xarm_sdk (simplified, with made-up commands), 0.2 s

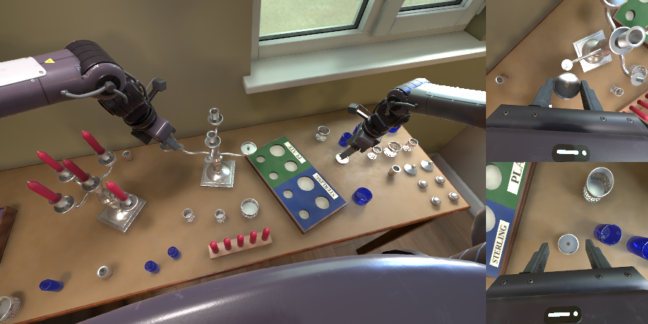R 514 -494 850, 18 18 -97, 70 -72 0, 63. L 568 94 995, 18 -18 -97, -71 -70 0, 45. Base. Camera 126 -19 1498, 54 -13 -83, -23 -97 0
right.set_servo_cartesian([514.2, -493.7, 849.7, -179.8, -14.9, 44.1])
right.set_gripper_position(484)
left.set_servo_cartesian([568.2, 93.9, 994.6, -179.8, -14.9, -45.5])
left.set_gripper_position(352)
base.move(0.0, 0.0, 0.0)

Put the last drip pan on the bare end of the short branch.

right.set_servo_cartesian([512.6, -496.0, 831.6, -180.2, -15.2, 44.2])
left.set_servo_cartesian([580.9, 82.1, 986.0, -180.3, -15.1, -45.9])
left.set_gripper_position(296)
base.move(0.0, -0.1, 0.0)
